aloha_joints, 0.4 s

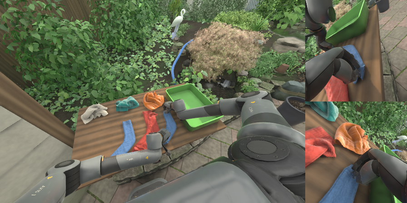R joints 45 68 -91 91 13 -27 91, 577 -312 16, 0 0 -100, 100 0 0, 1, tips 18 43 119, 25 58 122, 6 62 123, -14 62 121. L joints 40 14 -90 93 9 -51 53, 360 -193 16, 1 0 -100, -57 82 0, 1, tips 18 -43 119, 25 -59 123, 6 -62 123, -14 -62 121. Torso joints 733. Base. Camera 125 -26 707, 64 -23 -73, -33 -94 0
[0.696, 0.237, -1.577, 1.621, 0.156, -0.899, 0.921, 0.01, 0.018, -0.043, 0.119, 0.025, -0.059, 0.123, 0.006, -0.062, 0.123, -0.014, -0.062, 0.121, 0.792, 1.187, -1.592, 1.592, 0.229, -0.476, 1.591, 0.01, 0.018, 0.043, 0.119, 0.025, 0.058, 0.122, 0.006, 0.062, 0.123, -0.014, 0.062, 0.121, 0.733, 0.000, 0.000, 0.000]

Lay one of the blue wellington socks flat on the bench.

[0.701, 0.223, -1.574, 1.602, 0.165, -0.895, 0.916, 0.00, 0.019, -0.047, 0.118, 0.025, -0.054, 0.122, 0.006, -0.058, 0.122, -0.014, -0.058, 0.121, 0.806, 1.195, -1.621, 1.601, 0.206, -0.472, 1.628, 0.00, 0.018, 0.048, 0.118, 0.025, 0.054, 0.122, 0.006, 0.059, 0.123, -0.014, 0.058, 0.121, 0.733, 0.000, 0.000, 0.000]
